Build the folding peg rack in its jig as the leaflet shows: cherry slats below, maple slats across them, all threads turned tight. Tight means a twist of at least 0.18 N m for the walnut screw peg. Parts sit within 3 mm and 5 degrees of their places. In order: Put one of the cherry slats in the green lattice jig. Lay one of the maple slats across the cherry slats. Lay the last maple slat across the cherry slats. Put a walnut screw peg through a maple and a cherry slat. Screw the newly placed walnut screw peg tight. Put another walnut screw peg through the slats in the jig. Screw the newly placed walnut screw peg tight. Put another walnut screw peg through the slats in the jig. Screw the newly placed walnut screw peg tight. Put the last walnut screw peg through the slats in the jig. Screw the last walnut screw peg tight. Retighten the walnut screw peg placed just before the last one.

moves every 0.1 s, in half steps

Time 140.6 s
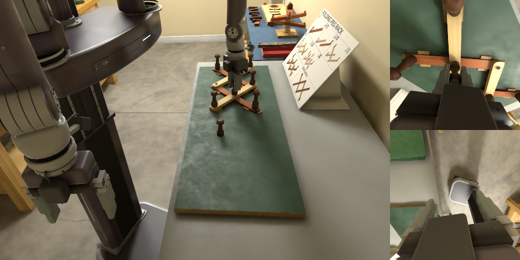C538 R442606326500600501400500495094e436480340 L530642494499600500448500586026e522515492

L499498502500500500500e560496517
hold
hold
L498500499500450500510
L498500499500402500500
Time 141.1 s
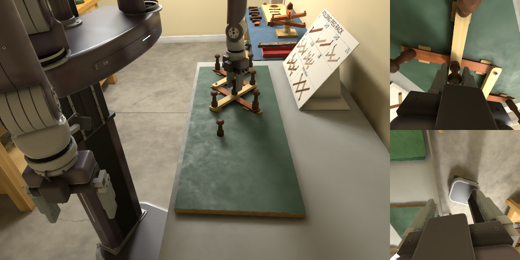C538 R442606326500600501400500495094e436480340 L530642494499600500428500569036e522515492

L498498501500386500500
L499498502500384500500
L499498502500384500500
Re501500498 L498498501502386501500e483502493
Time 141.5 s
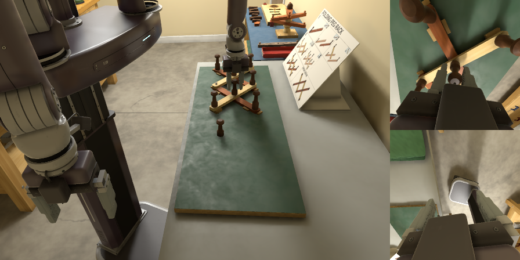C538 R442606326500600501400500495094e436480340 L530642494499600500401499488036e523515493

L498498499500388500500
L497498497500390500500
L498498499500388500500
L499500502500388500500
